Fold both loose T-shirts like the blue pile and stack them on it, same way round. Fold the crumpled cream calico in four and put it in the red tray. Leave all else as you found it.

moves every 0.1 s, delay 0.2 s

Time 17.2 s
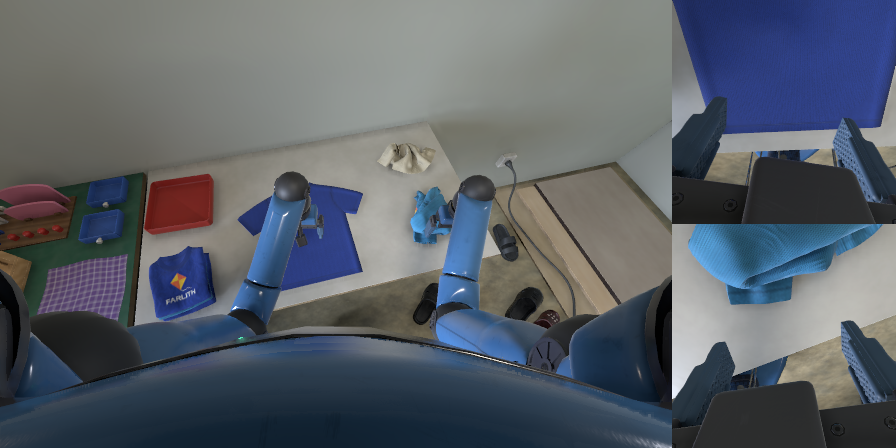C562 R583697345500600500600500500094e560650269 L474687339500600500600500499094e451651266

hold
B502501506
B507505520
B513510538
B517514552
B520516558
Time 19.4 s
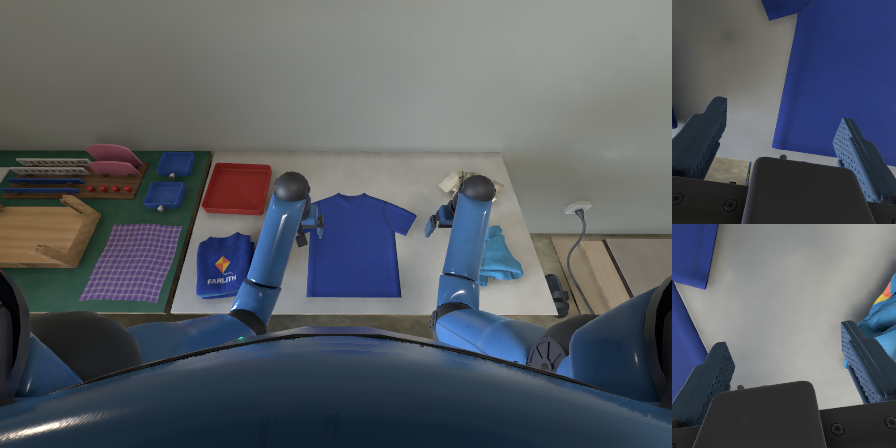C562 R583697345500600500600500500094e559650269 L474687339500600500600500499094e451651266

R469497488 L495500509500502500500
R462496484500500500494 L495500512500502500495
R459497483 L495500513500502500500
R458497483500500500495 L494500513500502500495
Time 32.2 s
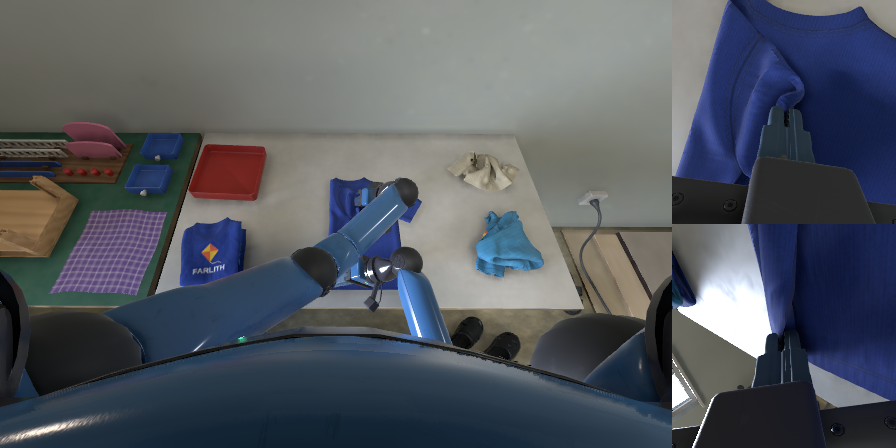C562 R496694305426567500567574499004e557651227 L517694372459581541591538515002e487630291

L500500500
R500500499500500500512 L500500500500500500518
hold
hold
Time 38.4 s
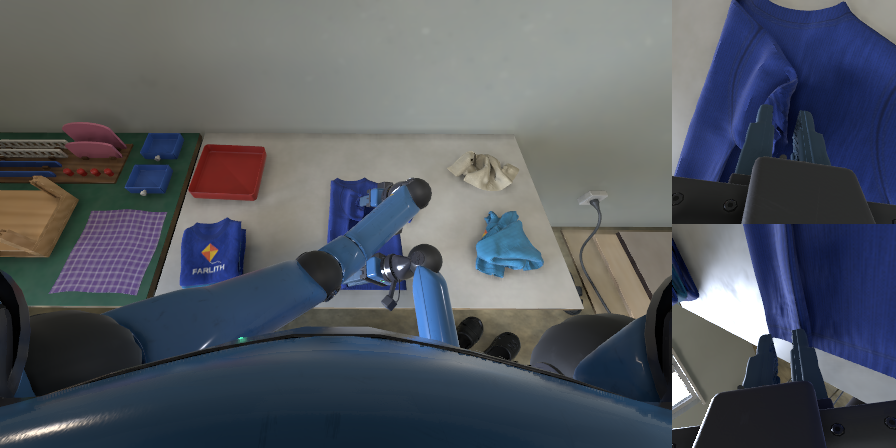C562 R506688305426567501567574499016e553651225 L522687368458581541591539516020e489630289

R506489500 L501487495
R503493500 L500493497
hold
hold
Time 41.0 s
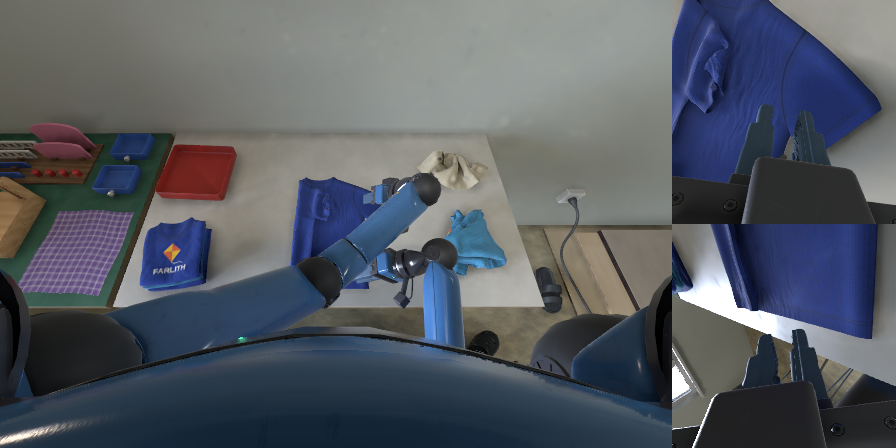C562 R511681305426567500567574499016e552651225 L524679364458581541591539516020e489631287

R510499504503501497505 L483501503496501496496
R515499508505502495500 L473502505494502494500
R518499512506502493508 L467502505492502493493
R519498514506503492500 L464502505491502493500
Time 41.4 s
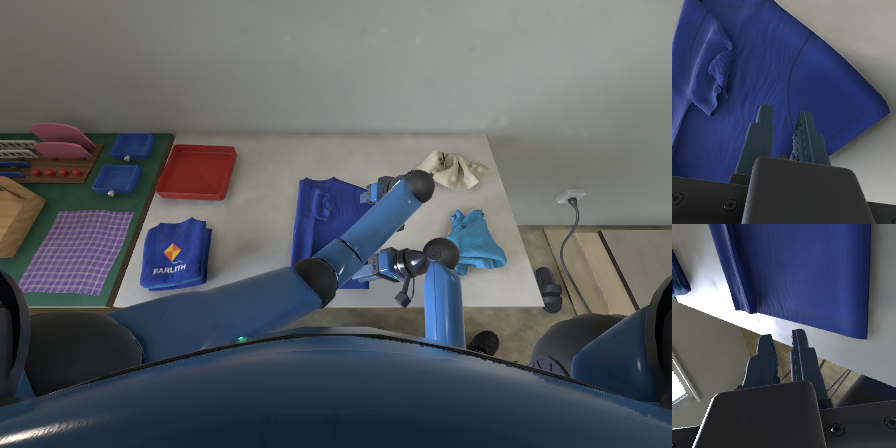C562 R513681306428569503569573500016e551651225 L520679365461583539592536515020e486633287

R520498516506503492511 L465502506491502492500
R521499517506503493500 L467502505491502492500
R522499518507502493509 L469502505491502492496
R522499520507502492500 L469503504491502492500
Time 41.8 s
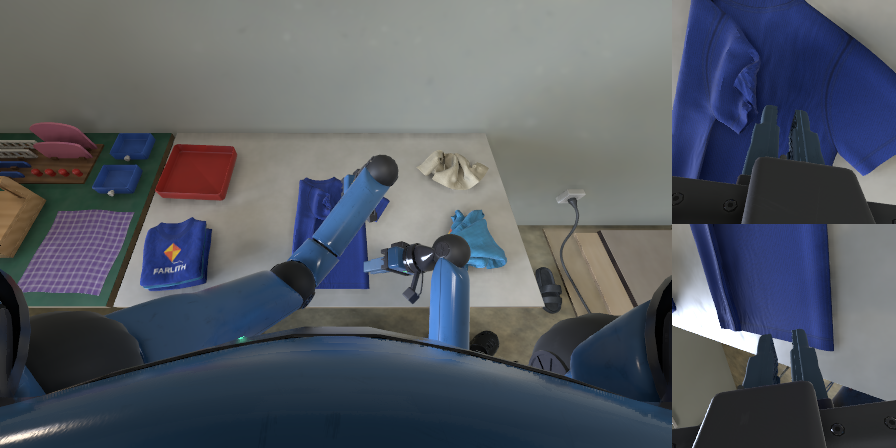C562 R522680312436576512577564503020e551651227 L505680367472592529596527507013e475638287

R522499521506503492503 L469503504491502493500
R522500521505502491500 L470504504491501493500
R523501522505500488503 L470506504492500492500
R525502524504498486500 L471511504492500492500
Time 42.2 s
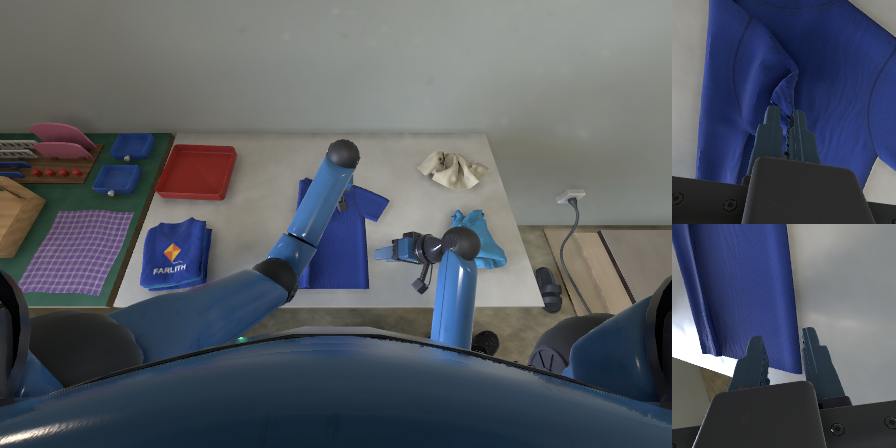C562 R531680320445581522583555506032e550652231 L491681369484597516599516501009e466640290

R525501527503498486500 L473516503493500493500
R522501529502498486500 L481519502494500495500
R519501529500499487500 L489521501496500496500
R513500525499500490500 L495518500498500498500
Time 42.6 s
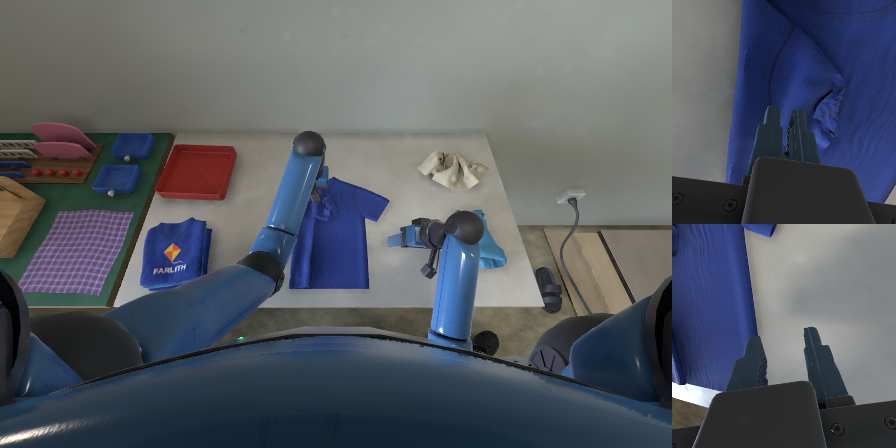C562 R542680331461588526592537510035e552653241 L479686371496600504600504499009e459640293

R508500518498500493500 L498514499
R504500509 L500507500
hold
hold
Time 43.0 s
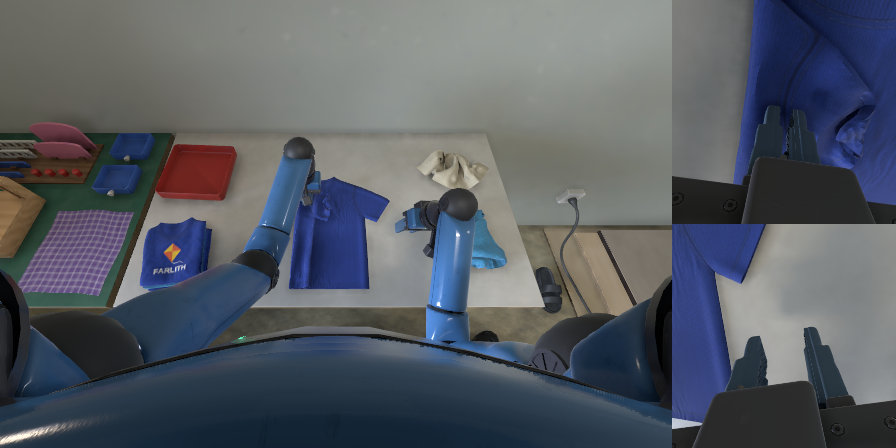C562 R548681342475594524597523511035e553653253 L476694371500600500600500499009e456639294

hold
hold
hold
L505500500
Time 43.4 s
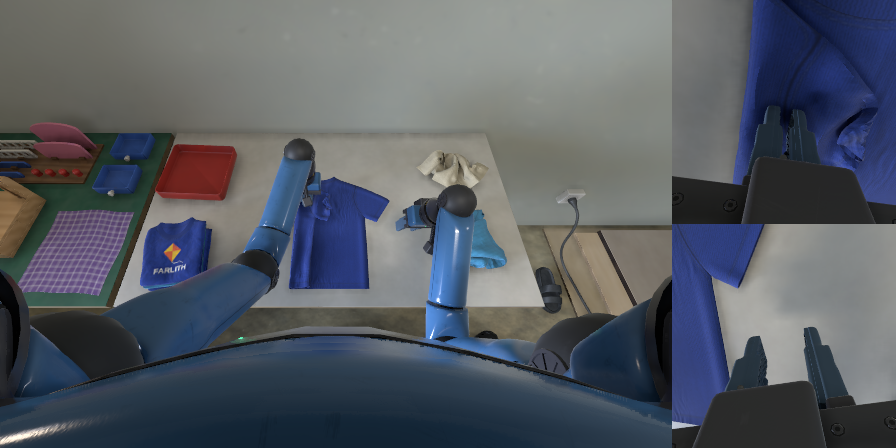C562 R549681343476594524597522511035e554653254 L476694371500600500600500499009e457639294

L510500500
L516500500500500500497
L520500500
L521500500
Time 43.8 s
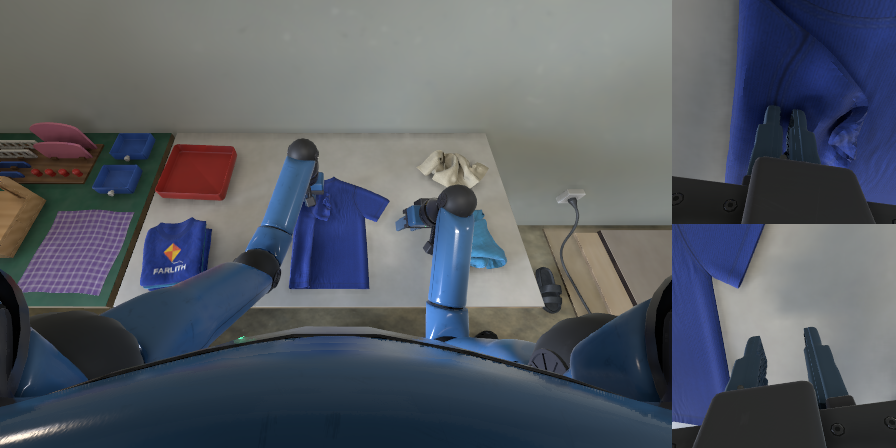C562 R549681343476594524597522511035e554653254 L478695371500600500600500499009e458639294

L521500501
L521500501
L521500500500500499507
L520500500
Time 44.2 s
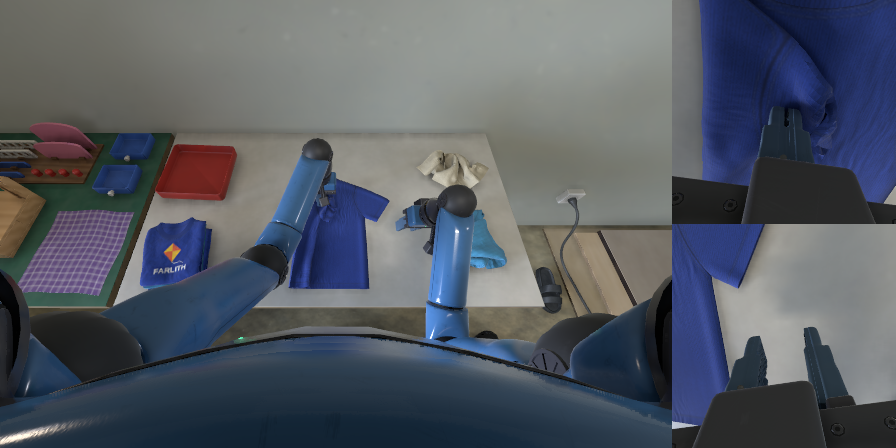C562 R549681343476594524597522511035e554653254 L488695372500600500600500499002e461637296

L520499500
L520500499
L520500499
L520498499
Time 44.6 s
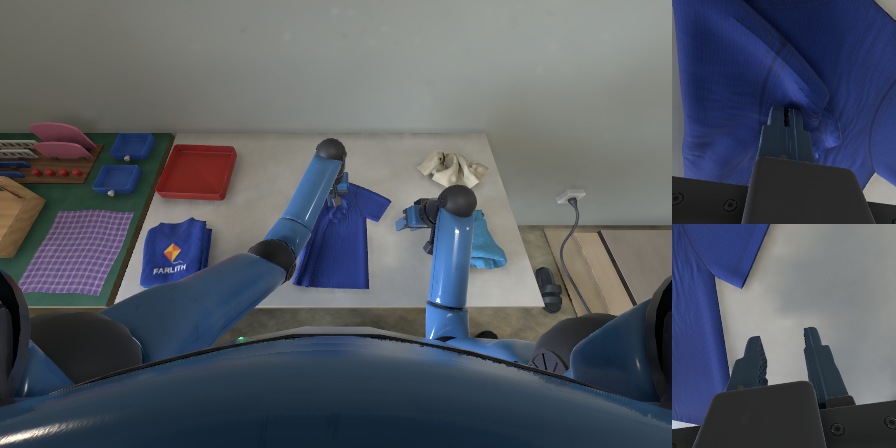C562 R549681343476594524597522511035e554653254 L497695372500600500600500499007e466635298

L521496497
L518493495
L513491493
L508490491
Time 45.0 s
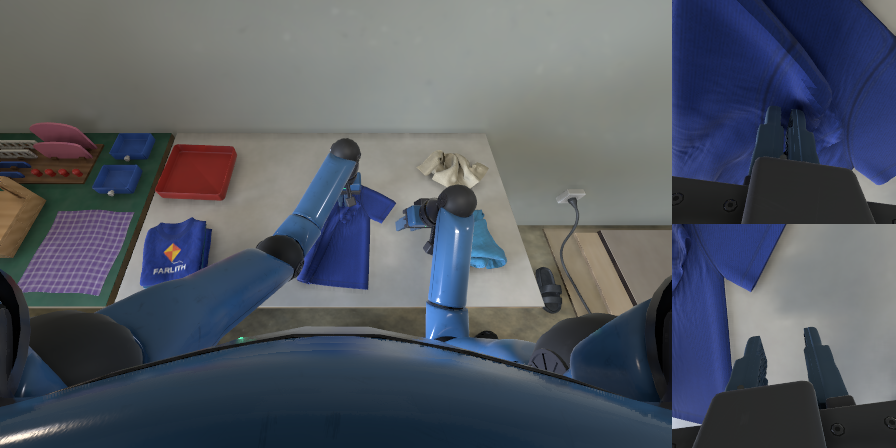C562 R549681342476594524597522511035e554653254 L506694371500600500600500499007e470632299

L505488489
L502486486
L501485484
L500487486
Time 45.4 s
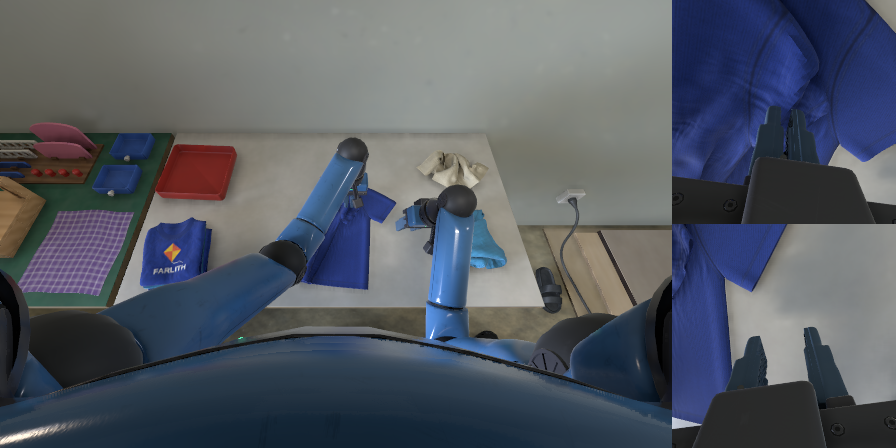C562 R549681343476594524597522511035e554653254 L509689366500600500600500499007e471634297

L500490489
L500495494
hold
hold
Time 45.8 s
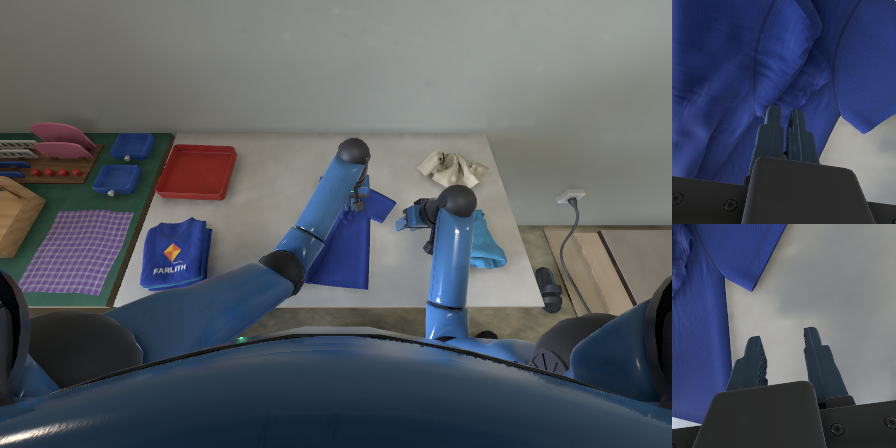C562 R549681343476594524597522511035e554653254 L509684361500600500600500499007e470637292

L491499500501502500505
L480497499502504499506
L468496497504506498500
L460496496505507498504
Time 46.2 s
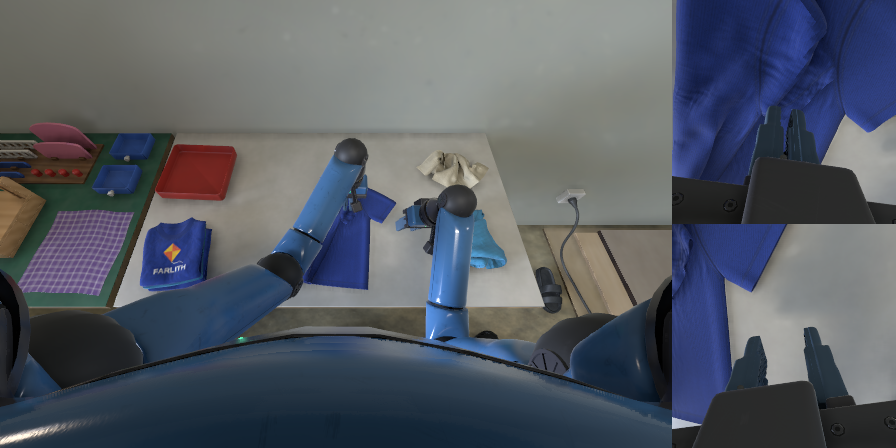C562 R549681342476594524597522511035e553653254 L506684361501600501600499497009e469638291

L456496496505507498500
L456495496505507499503
L457495496505508499500
L457495497505508499504
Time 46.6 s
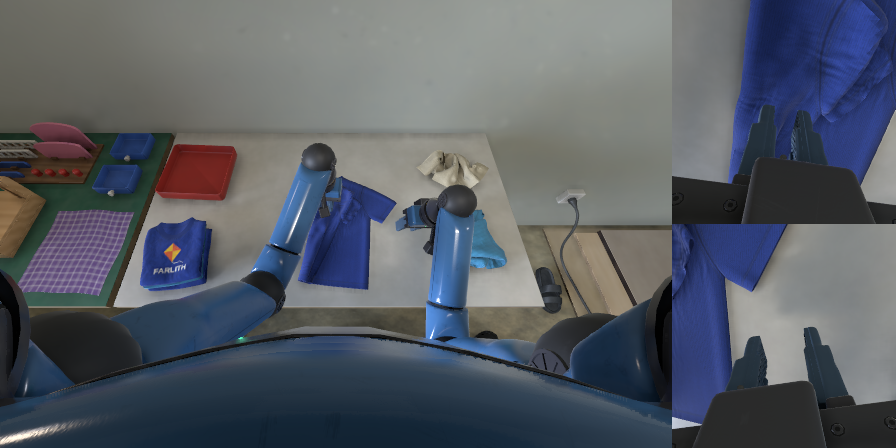C562 R549681343476594524597522511035e554653254 L489682359505600508599496487020e460644284

L457495497506507498500
L457495496506507498504
L456495496505507499500
L458495497505507499500
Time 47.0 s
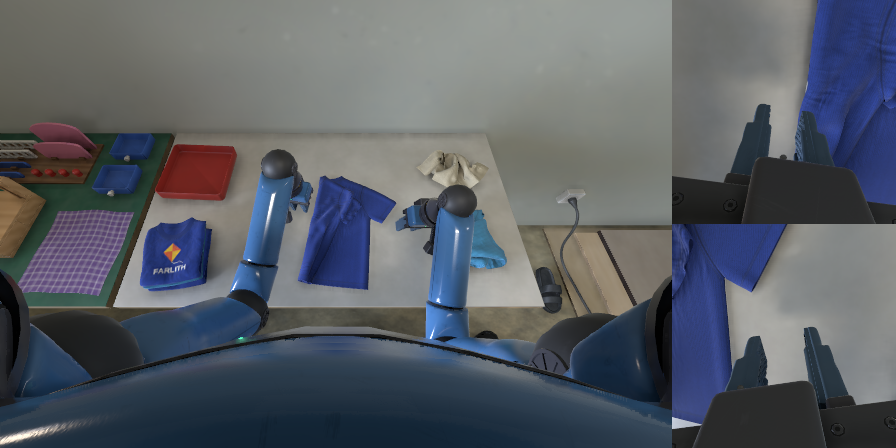C562 R549681343476594524597522511035e553653254 L470679358509598516597495475028e451648276

L467497497504506499500
L476497498503504499500
L488499499501502500500
hold
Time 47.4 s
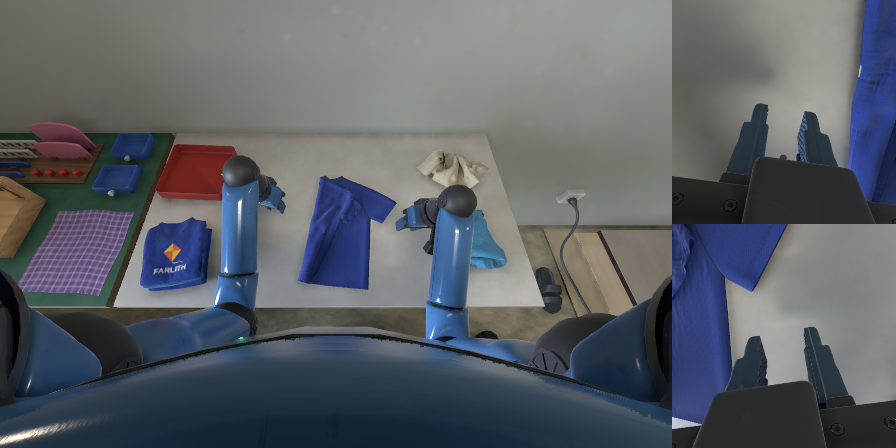C562 R549681343476594524597522511035e554653254 L454678356513597522594495465028e446650270

L500499500
L500499500
hold
hold
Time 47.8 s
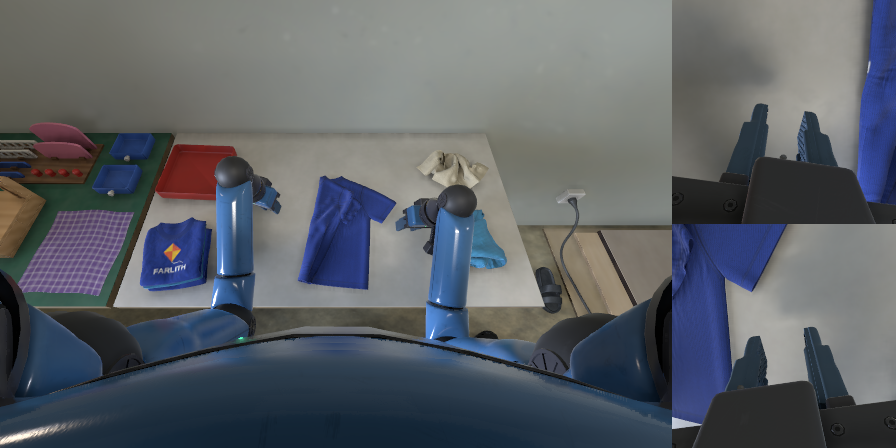C562 R549681343476594524597522511035e553653254 L452677356513597522593495464028e445651269

R501499500 L509500502499499500500
R502500500 L519500504498497500500
R504500499501501500500 L529501506497495501500
R505500499 L537501507496493502500
R505500499501500501500 L541501507495492501500
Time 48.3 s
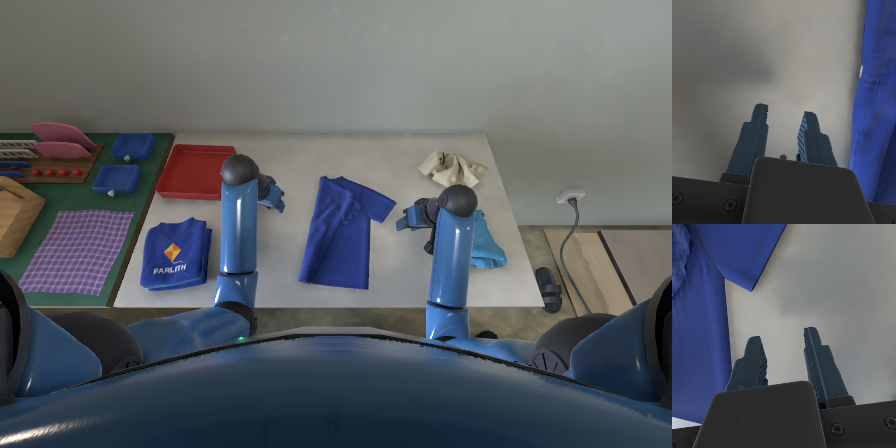C562 R549681343476594524597522511035e554653254 L456677357513597521594495466028e446650271

R505500499 L541502507495493501500
R505500499 L540503507495493501500
R505499499 L539503507496493501500
R504499498501500501500 L540503506496493501500
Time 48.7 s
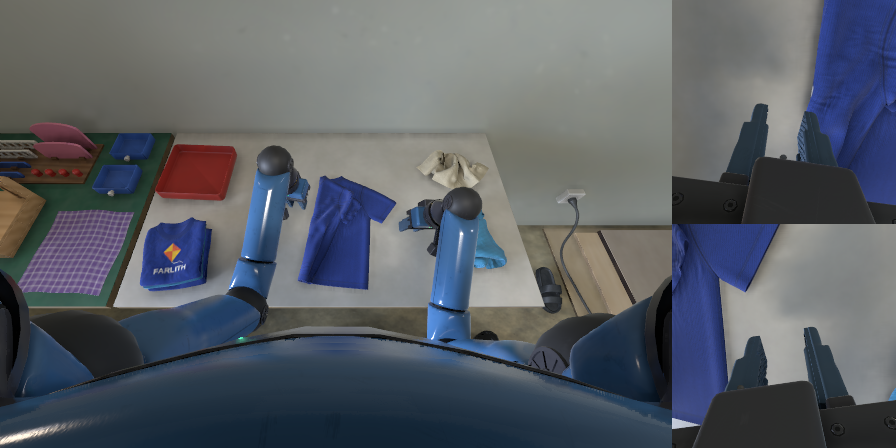C562 R551681342475593526597523511035e554653253 L473678360508599515597495477028e452647278

R504500498 L541503506495493501500
R505500498501500501500 L542503507496494501500
R504500498501500501500 L543504507497495501500
R504500498501500501500 L544506507497495501500
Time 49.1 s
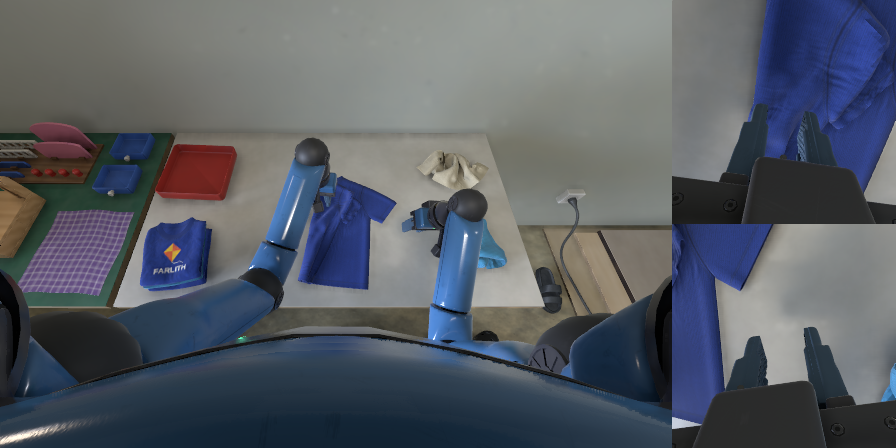C562 R553681342474593527597524511035e554653252 L491680363505600508599496488028e460643286

R505499498501500501500 L544508507496496501500
R504499498501500501500 L538511505496496502500
R502500499501500501500 L530513503497497502500
L519516501499498500500
